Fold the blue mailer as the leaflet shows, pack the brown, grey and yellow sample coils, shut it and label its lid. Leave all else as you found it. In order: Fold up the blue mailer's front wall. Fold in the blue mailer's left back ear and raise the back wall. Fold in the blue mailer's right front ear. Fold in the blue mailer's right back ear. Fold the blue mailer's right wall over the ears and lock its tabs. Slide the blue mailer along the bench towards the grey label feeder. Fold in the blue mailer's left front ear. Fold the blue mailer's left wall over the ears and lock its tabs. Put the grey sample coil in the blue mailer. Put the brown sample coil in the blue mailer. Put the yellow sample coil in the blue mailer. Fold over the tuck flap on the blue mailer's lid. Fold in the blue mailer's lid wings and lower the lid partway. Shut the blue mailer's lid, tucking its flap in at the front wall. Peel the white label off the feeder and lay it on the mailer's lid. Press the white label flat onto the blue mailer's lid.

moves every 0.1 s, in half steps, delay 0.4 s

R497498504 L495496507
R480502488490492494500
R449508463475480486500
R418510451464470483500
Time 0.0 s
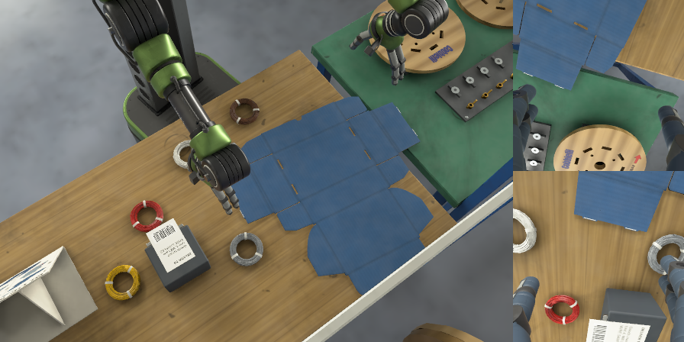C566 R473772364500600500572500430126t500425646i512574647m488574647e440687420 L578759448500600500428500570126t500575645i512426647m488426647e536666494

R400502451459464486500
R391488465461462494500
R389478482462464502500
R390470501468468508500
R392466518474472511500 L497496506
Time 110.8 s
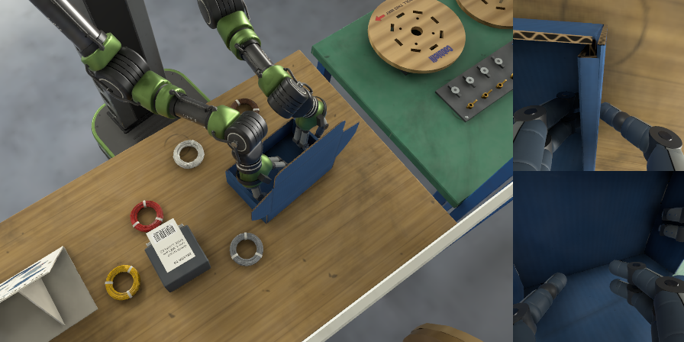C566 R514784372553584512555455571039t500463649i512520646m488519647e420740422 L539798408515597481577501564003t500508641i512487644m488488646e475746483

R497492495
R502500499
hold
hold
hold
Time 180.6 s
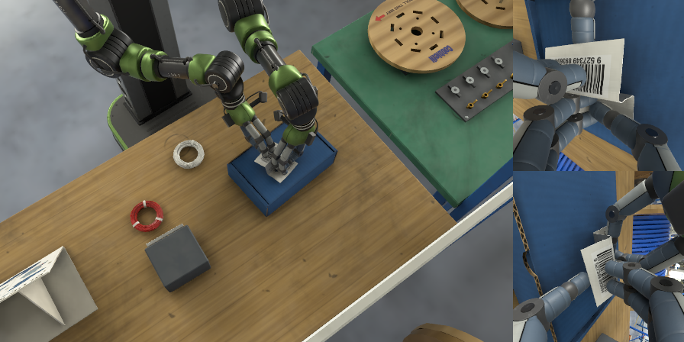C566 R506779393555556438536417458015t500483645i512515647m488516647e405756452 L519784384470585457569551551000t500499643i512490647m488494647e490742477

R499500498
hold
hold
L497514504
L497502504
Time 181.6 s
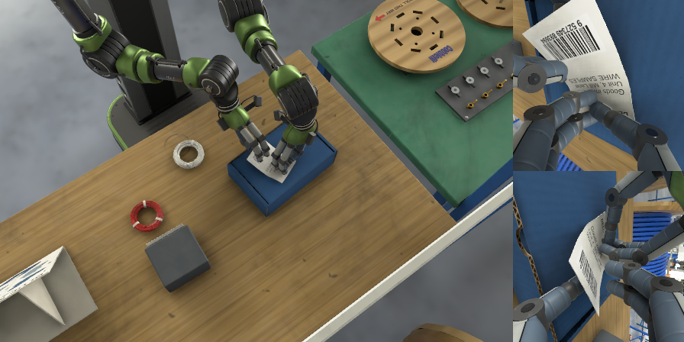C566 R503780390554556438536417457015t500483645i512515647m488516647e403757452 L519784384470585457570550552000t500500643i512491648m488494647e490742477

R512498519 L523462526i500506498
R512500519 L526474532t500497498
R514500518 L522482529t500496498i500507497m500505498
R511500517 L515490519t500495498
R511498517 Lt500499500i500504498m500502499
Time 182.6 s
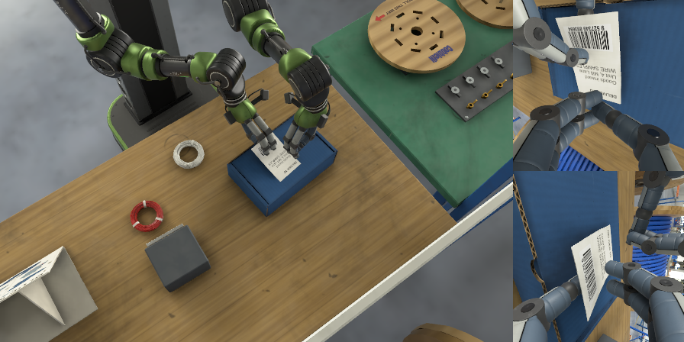C566 R507779395554556437536417458015t500483645i512515647m488516647e405757452 L525773390471586458570549552000t500502644i512495647m488496646e492742479

hold
Li500503499
Lt500499500
hold
Lt500499500
Lt500501500
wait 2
Lt500499500m500502499
hold
L497500499
L500510487m500501500
L500522470t500501500
L500530462t500501500
L500530462
L501526472t500499500
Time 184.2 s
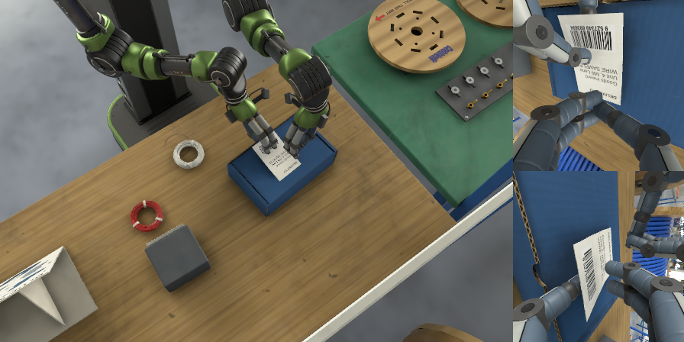C566 R507779396554556438536417457015t500483645i512515647m488516647e405756453 L525774390471586458570549552000t500503644i512495647m488495646e492742478

R497498504 L501524484m500501499
L499522494
L497520499
L498514501
L499506503
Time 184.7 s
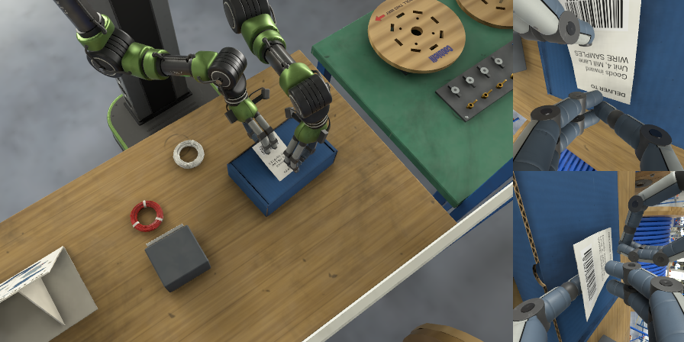C566 R507779396554556438536417457015t500483645i512515647m488516647e405756453 L526780382471586458570549552000t500504644i512496647m488496647e493739473

Lt500497498i500506497m500504498
Lt500501500i500503498m500502499
Lt500500501
Lt500500501
Lt500497499i500506498m500504499
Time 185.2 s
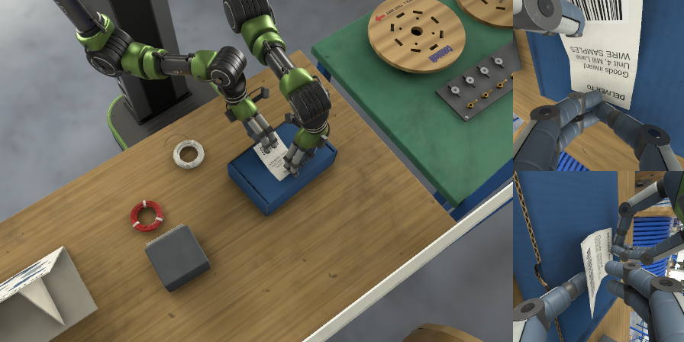C566 R507779396554556438536417458015t500483645i512515647m488516647e405756453 L526783382471586458570549552000t500503644i512495647m488495646e493739474

Lt500487492i500516493m500513494
L498498501t500483488i500519490m500517491
L496492502t500489494i500514494m500511495
L493488504t500496498i500508496m500505497
L489486506t500503501i500502499m500500499
L484492508t500504502i500501500m500499501
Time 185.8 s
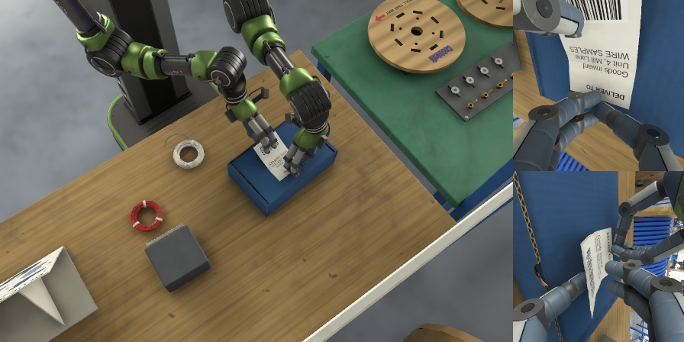C566 R507779396554556438536417458015t500483645i512515647m488516647e405756453 L526783382471586458570549552000t500501643i512495647m488496646e493739474

R498498501 L481500508t500503501i500501500
L487506505
L493510504i500501499
L499510503m500500499
L498508501
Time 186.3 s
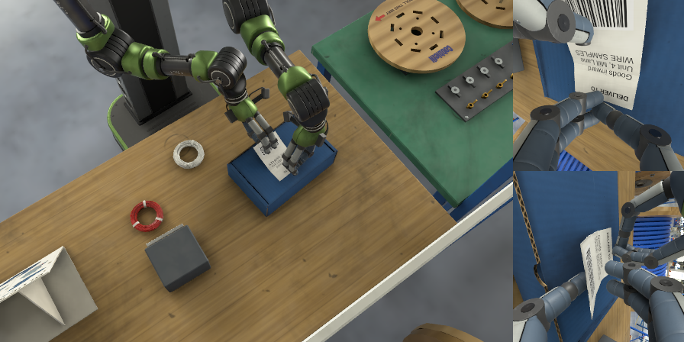C566 R507779396554556438536417457015t500483645i512515647m488516647e405757453 L524782382471586458570549552000t500503643i512496647m488496646e492740475

L499504498
L500504496t500492496i500509496m500507497
L501504493t500482489i500517491m500516492
L500504491t500476483i500522487m500521487
L500504491t500478485m500520488
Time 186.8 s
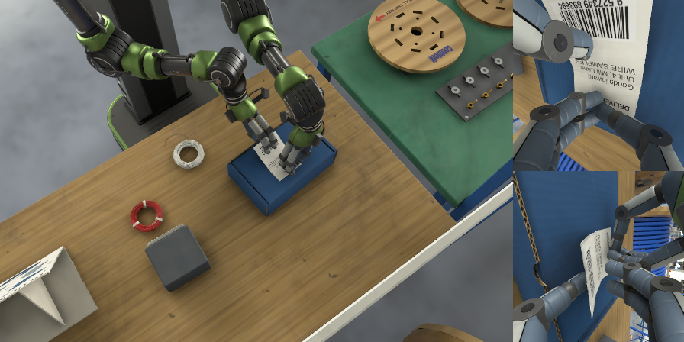C566 R507779396554556438536417458015t500483645i512515647m488516647e405756453 L523783383471586458570549552000t500503643i512496646m488496646e492740475

L501504493t500480487
L503504492m500518490
L501504493i500520490
Lm500519490
L499504498t500485490i500516492m500515492
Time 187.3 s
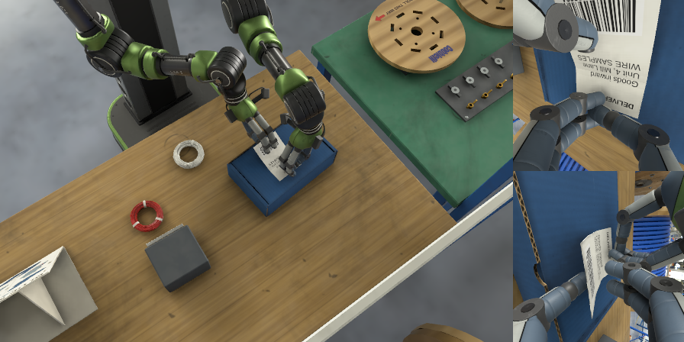C566 R507779396554556438536417458015t500483645i512515647m488516647e405756453 L523783381471586458570549552000t500498640i512499644m488499644e492739474

L499504498t500490494i500511495m500510495
Lt500496498i500506498m500505498
Lt500502501i500501500m500500501
Lt500505503i500497502m500497502
L497508499t500505502m500497501
L497514499
L497516499i500498501
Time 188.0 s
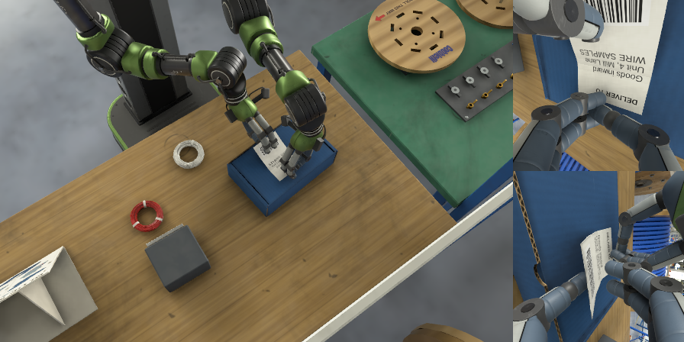C566 R507779396554556438536417458015t500483645i512515647m488516647e405756453 L524783380471586458570549552000t500500642i512498645m488497646e493738472

L497520499t500504501
Li500498502
Li500498502
Lt500505502m500498501
Li500497503
hold
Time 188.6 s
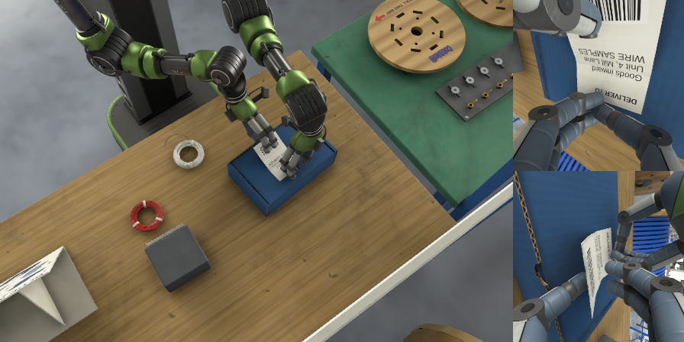C566 R507779396554556437536417458015t500483645i512515647m488516647e405756453 L524783380471586458570549551000t500501641i512497644m488496646e493738472

Lt500505502
R496498502
R494496505
R491496509 Lt500505502
R489496510 Li500496503m500498500
R489498510
R489500510 Lt500504501
R491500509
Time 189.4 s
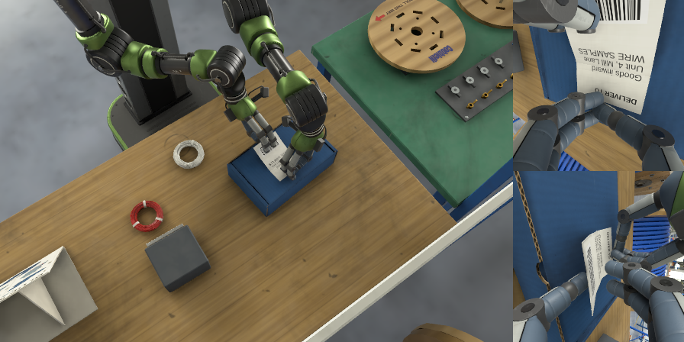C566 R506779397555556437536417458015t500483645i512515647m488516647e405757453 L524783380470586458570550552000t500503641i512497644m488496647e493738472

R491500509
R491500509 Lm500501500
R489500510 Lt500500499i500499502m500504499
R489500510 Lt500490493i500507497m500513493
R491498509 Lt500484490i500512495m500517491
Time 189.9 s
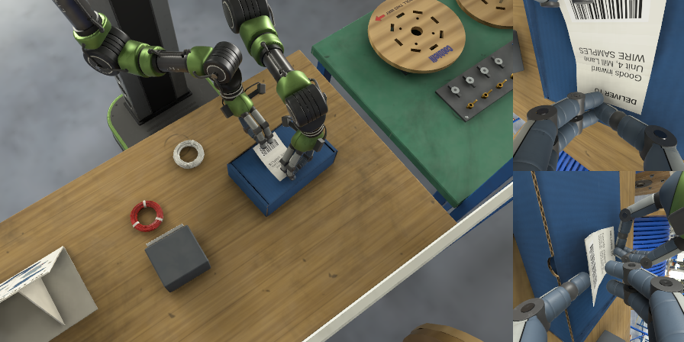C566 R504778400554556437536417458015t500483645i512515647m488516647e402757454 L524784380470586458570550552000t500504641i512496644m488494646e493738472

R491498509 Lt500491495i500507498m500510495
R491500509 Lt500499500i500502501m500503499
R492500511 Lt500506504i500497504m500498502
R491500509 Lt500507504i500495505m500497502
R492500506
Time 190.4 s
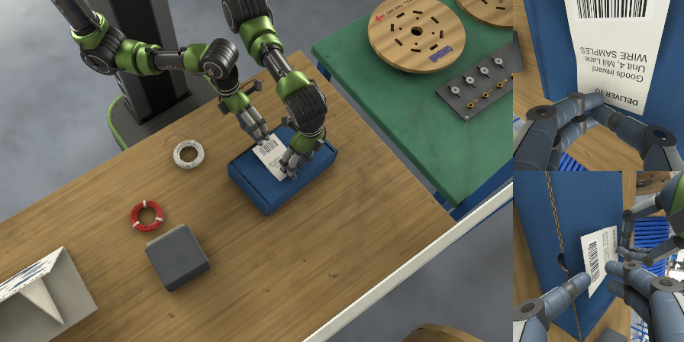C566 R502778402555556438536417458015t500483645i512515647m488516647e400758455 L523784379470586458570550551000t500501638i512497643m488499644e493738472

Li500496504
R498500501 Lm500499500
Lt500495497i500503500m500507496
Lt500485490i500511495m500515491
Lt500481486i500515492m500519489
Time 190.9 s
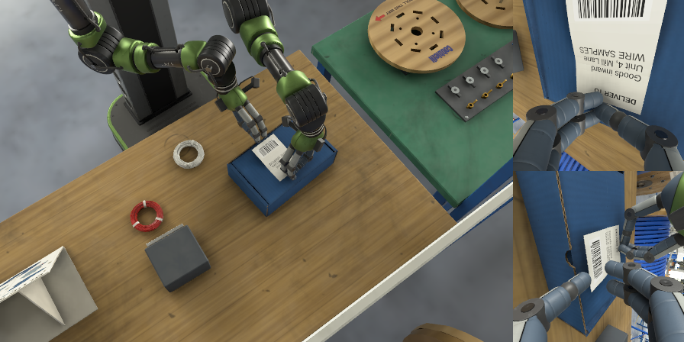C566 R501778404554556437536417458015t500483645i512515647m488516647e398758456 L524784380471586458570550552000t500505641i512496644m488496646e493738472

Lt500488493i500510496m500512494
R502500499 Lt500496498i500505499m500506497
Lt500502502i500500503m500501500
Lt500508504i500495505m500496502
Lt500508504i500495505m500495503
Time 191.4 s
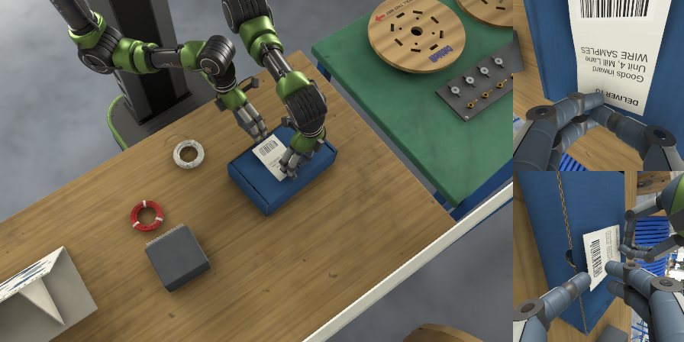C566 R501778404554556437536417458015t500483645i512515647m488516647e398758456 L523784379470586458570550551000t500500637i512497642m488500644e493738472

L496516502t500507503m500496502
hold
Lt500495497i500503500m500506496
R488494499t500492500i500508500m500508500 L496510500t500485490i500511495m500516491
R468482499t500484500i500516500m500516500 L496494500t500481486i500516492m500519488
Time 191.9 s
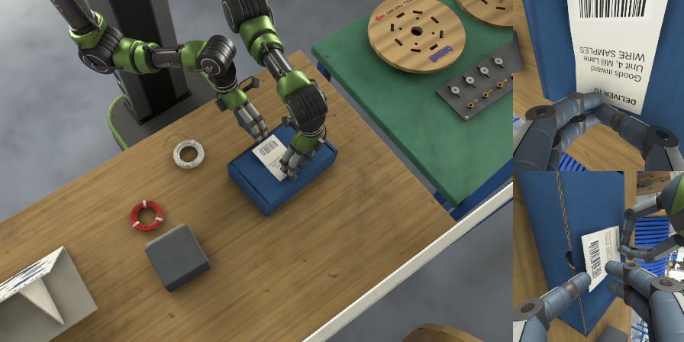C566 R501778404554556437536417458015t500483645i512515647m488516647e399758456 L524784380471586458570550552000t500505640i512496644m488496647e493738472

R446470497t500482500i500518500m500518500 L489484513t500489493i500511496m500512494
R434456494 L474480536t500497499i500505499m500505498
R431450493i500507500 L461486554t500503502i500499502m500500501
R431448493 L458498558t500519506i500490505m500493504
R444458493 L467514544t500517505i500492504
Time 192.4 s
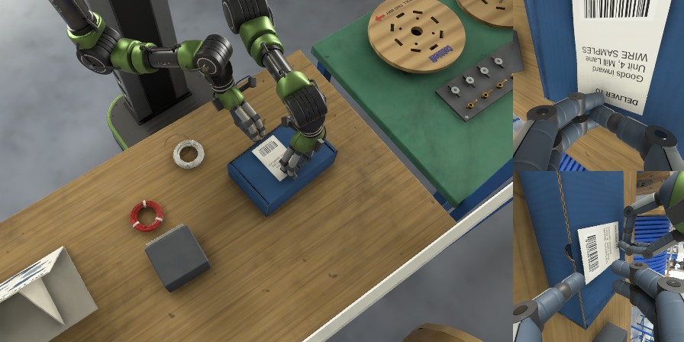C566 R496776403555556438537417457041t500470646i512528647m488528647e395759457 L523783380471586458570549552000t500500636i512499643m488501643e492738472

R468476494 L482530525t500515504
L493534508t500509502i500499501m500498501
L497530504i500501500
L495516503i500502500m500501500
L494496501i500505498m500505498
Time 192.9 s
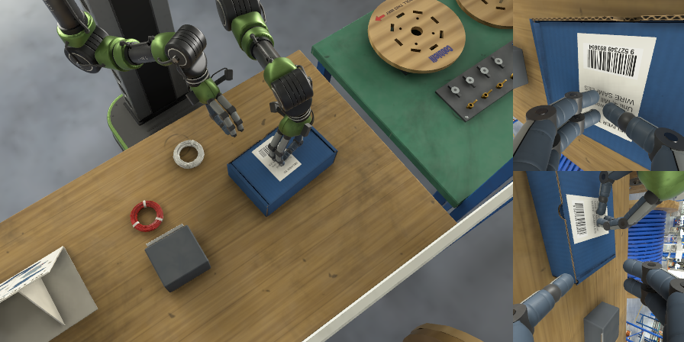C566 R483766401555556438536417458054t500464645i512535647m488535647e388760458 L516783390472586457570549552003t500513641i512491648m488494647e487746482

L487484509t500501501i500514493m500514493
L475482526t500489495i500522488m500521488
L466488538t500481491i500521488m500520488
L465498541i500513492m500513492
L472514533i500512493
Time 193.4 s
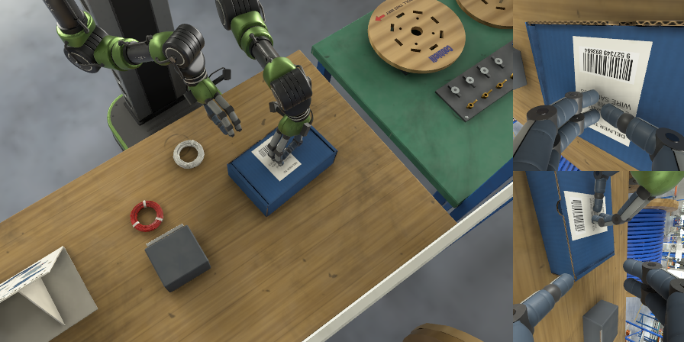C566 R483766401554556438536417457054t500464645i512535647m488535647e389760458 L516783390471586458570549552000t500514640i512496646m488499645e487746482

L485530519t500485493m500512492
L495534507
Lt500490496i500509496m500509495
L498512501t500496499i500505499m500505498
L498490501t500502502i500501502m500500499
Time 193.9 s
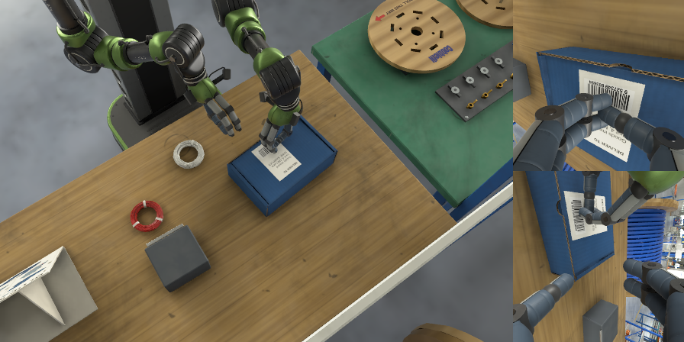C566 R483766401554556438536417458054t500464645i512535647m488535647e389760458 L509784397471586458570549552000t500508639i512505641m488506642e483751489

L498476501t500508504i500496504m500496502
L497476499t500511504i500493504m500493503
Lt500509503
Lt500501500i500499500m500499500
Lt500486494i500510494m500510494
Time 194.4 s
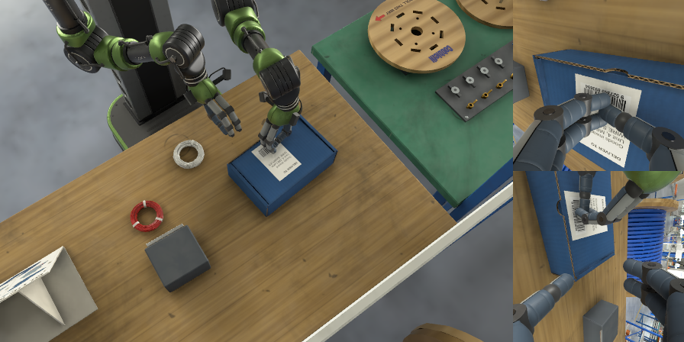C566 R483766401554556438537417457054t500464645i512535647m488535647e389760458 L510783397471586458570549552000t500510641i512502644m488503643e483750489

Lt500475488i500519489m500518489
L501498502t500478488i500518490m500517490
L505480504t500491495i500504497m500504497
L514458509500500496500t500512503i500480504m500480504
L532450515500498491500t500527506i500462505m500462505
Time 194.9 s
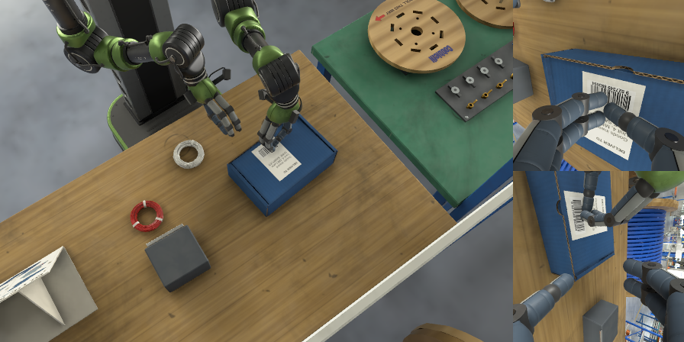C566 R483766401554556438536417458054t500464645i512535647m488535647e389760458 L509781397471586458570549552000t500509640i512504642m488504642e483750488

L551454523500498487500t500529505i500466504m500466504
L563460530499498485500i500475501m500475501
L566464531500498482500t500508501
L568466530500496482500i500495500m500495500
L565466529500496482500
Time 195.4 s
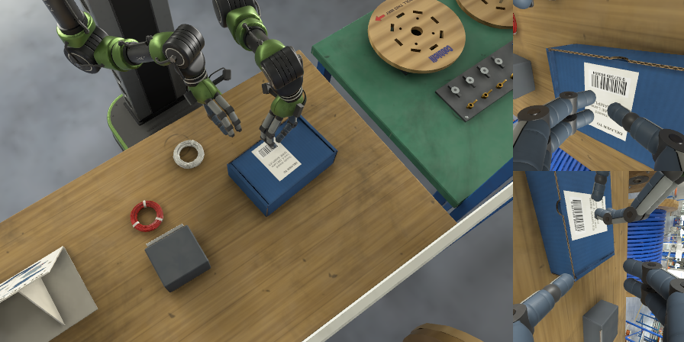C566 R483766401554556438536417457054t500464645i512535647m488535647e389760458 L515773399475587458572546552037t500529645i512475647m488475647e485750488

L566464531500496482500t500499500
L562466528501498484500
L545476521501498488500
L522488511
hold
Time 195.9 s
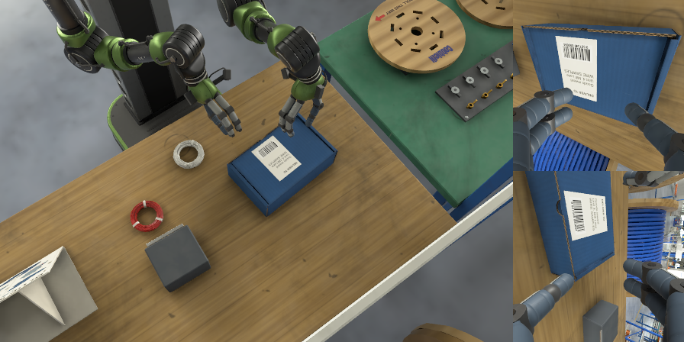C566 R483766401554556438536417457054t500464645i512535647m488535647e389760458 L530766406488589457576536554056t500537646i512464647m488464647e488749489

hold
hold
hold
hold
hold
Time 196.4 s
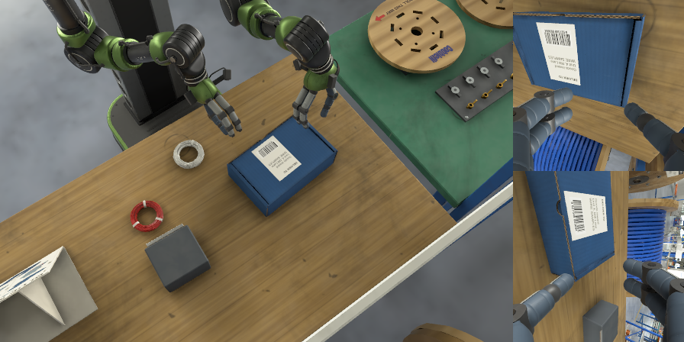C566 R483766401554556438536417457054t500464645i512535647m488535647e389760458 L537763409493590457577532555056t500537645i512464647m488464647e490749489

hold
hold
hold
hold
hold
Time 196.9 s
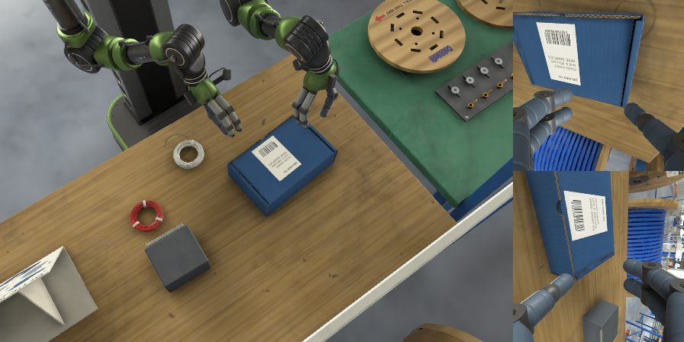C566 R483766401554556438536417457054t500464645i512535647m488535647e389760458 L537763409493590457577532555056t500537645i512464647m488464647e490749489

hold
hold
hold
hold
hold
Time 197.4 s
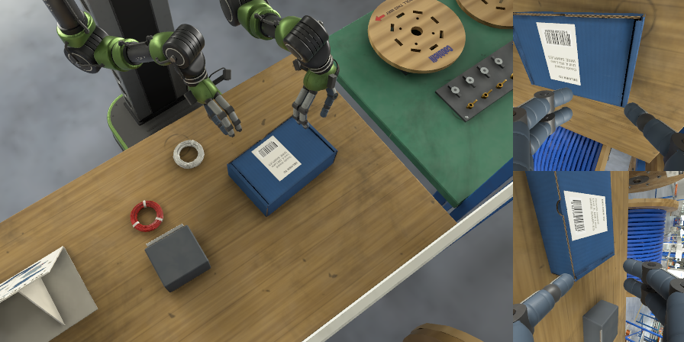C566 R483766401554556438536417457054t500464645i512535647m488535647e389760458 L537763409493590457577532555056t500537645i512464647m488464647e490749489

done
